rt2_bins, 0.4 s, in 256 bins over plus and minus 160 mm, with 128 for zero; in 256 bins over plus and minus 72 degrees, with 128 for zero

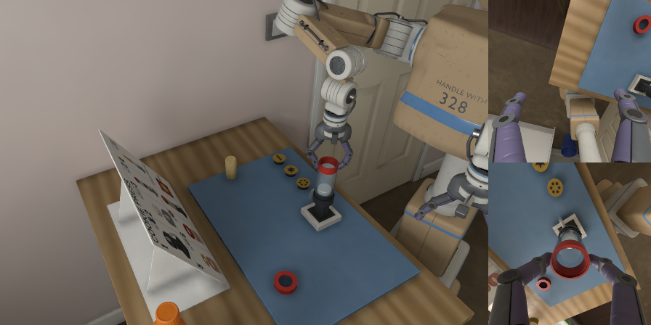R 307 -279 232, 0 0 -100, -58 81 0, 46, tips 0 -31 145, 0 32 146. L 427 78 328, 0 0 -100, 0 -100 0, 126, tips 0 75 146, 0 -74 147. Base. Camera 1100 98 978, -57 -50 -65, -64 76 -2

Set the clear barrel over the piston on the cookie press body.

0 127 128 128 128 128 49 192 128 128 128 128 128 128 128 128 128 128 128 128 0 128 128 128 128 128 128 128 128 128
